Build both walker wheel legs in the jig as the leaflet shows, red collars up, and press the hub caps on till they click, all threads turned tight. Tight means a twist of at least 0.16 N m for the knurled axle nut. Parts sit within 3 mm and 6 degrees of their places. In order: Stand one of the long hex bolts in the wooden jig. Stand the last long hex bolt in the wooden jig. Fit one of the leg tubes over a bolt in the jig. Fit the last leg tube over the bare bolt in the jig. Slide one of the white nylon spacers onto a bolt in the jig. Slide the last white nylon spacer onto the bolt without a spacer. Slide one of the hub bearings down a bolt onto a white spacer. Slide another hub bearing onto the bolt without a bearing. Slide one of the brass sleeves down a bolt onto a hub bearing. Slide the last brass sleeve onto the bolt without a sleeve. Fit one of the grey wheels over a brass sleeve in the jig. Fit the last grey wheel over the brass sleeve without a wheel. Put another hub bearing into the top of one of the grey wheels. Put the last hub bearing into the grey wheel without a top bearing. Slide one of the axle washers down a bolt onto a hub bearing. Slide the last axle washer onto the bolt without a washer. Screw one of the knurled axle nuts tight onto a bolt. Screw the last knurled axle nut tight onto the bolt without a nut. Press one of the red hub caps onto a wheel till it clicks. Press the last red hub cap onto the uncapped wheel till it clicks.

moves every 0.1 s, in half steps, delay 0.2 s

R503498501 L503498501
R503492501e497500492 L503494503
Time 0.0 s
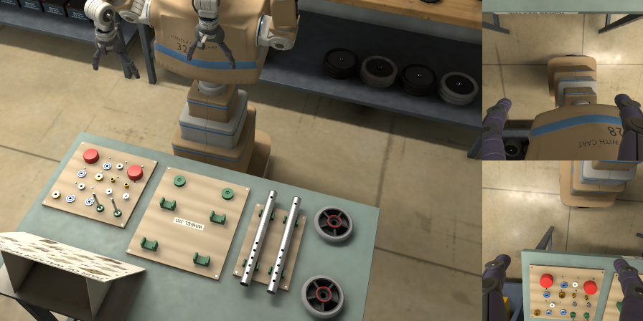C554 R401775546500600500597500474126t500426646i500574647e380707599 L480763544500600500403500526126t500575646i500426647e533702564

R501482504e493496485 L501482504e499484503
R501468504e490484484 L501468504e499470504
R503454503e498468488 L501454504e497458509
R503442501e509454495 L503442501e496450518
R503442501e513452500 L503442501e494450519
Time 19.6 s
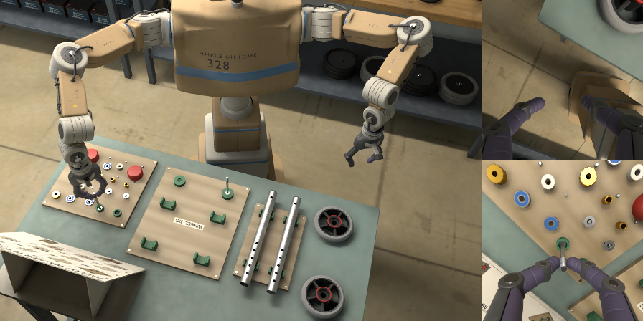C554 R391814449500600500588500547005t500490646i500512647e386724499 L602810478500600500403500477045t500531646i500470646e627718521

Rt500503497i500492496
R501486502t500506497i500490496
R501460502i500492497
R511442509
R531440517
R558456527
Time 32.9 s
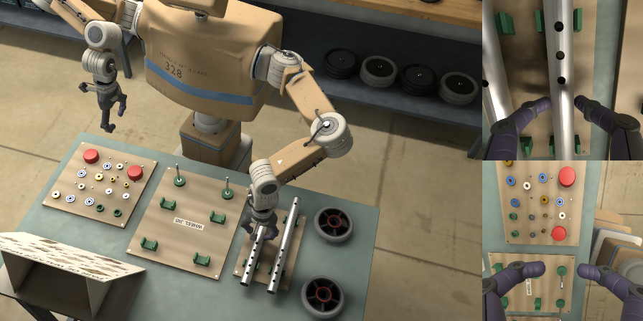C554 R412771487500600500530500595036t500471632i500523630e379690531 L519828421500600500405500530027t500522646i500479647e561730442

Lt500484493i500525489
Lt500474487i500538478
L499492504t500471485i500541475
L499464504i500541475
L499434503
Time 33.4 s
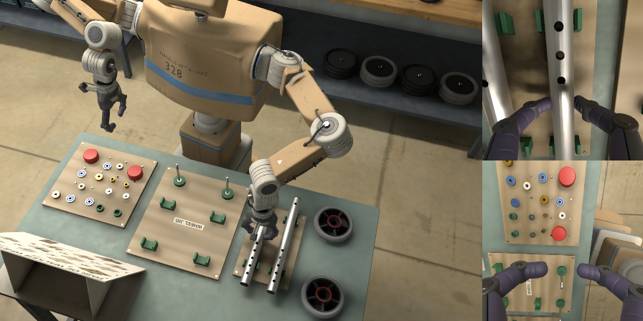C554 R412771487500600500530500595032t500475630i500524631e379690531 L519828421500600500405500530022t500519645i500481646e561731442

L499412503
L497406503
L483404506e484442510
L464416512e464438506
L431440521501500497500
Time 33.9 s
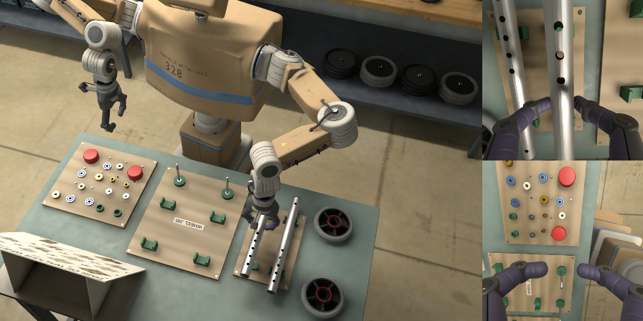C554 R412771487500600500530500595032t500475630i500524631e379690531 L519810421499600499405499530021t500519645i500481646e564723444

L403470531
L387490534
L385498535
L384500537
L384500537
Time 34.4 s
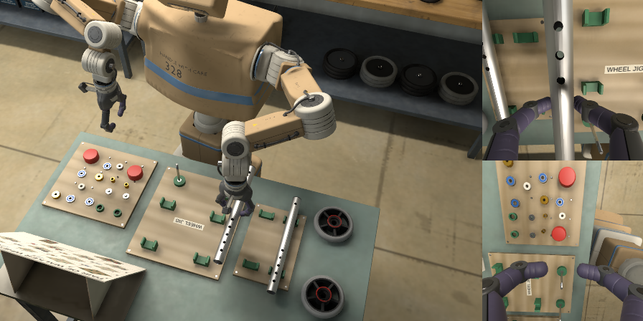C554 R412771487500600500530500595032t500475630i500524631e379690531 L498800427501600500405501530021t500519645i500481646e548713443

L385500535
L387500534
L387500534
L391500533
L408500529
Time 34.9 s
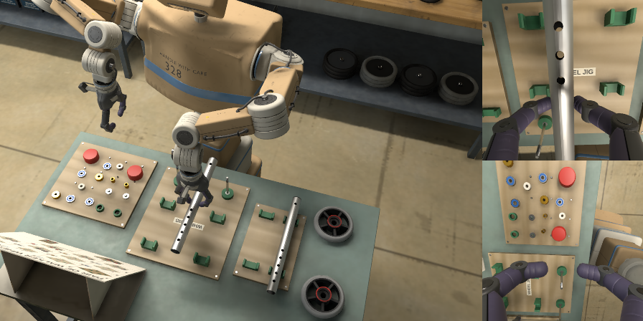C554 R412771487500600500530500595032t500475630i500524631e379690531 L468801435501600500405501530021t500519645i500481646e521714444

L434498522
L466498512
L489498506
hold
L504496501
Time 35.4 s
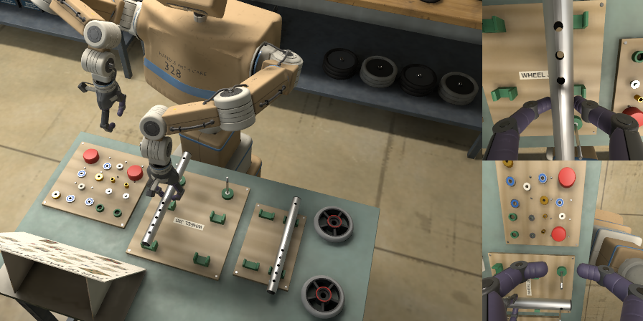C554 R411771487500600500530500595032t500475630i500524631e379690531 L450802441501600500405501530021t500519645i500481646e501716451

hold
hold
hold
L505496503
hold
hold
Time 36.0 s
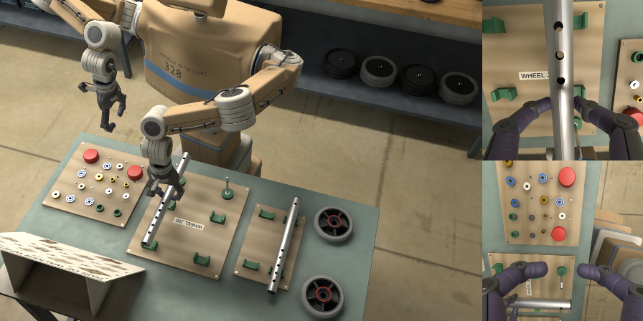C554 R411771487500600500530500595032t500475630i500524631e379690531 L450802440500600500405500530021t500519645i500481646e501716451

hold
L487502506
L472504510
L466506512500498500500
L472506510
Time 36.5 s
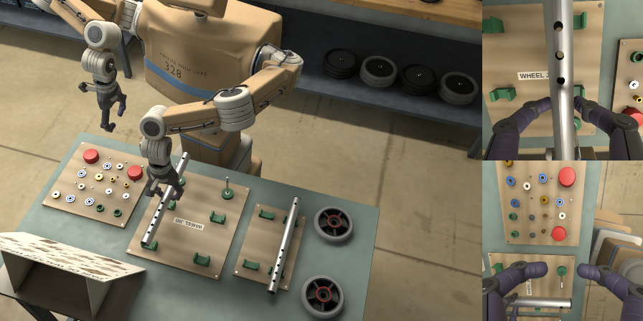C554 R412771487500600500530500595032t500475630i500524631e379690531 L448802441500600500405500530021t500519645i500481646e500716451

L484508508
L495508504
L501508502
L503508501
L503508503
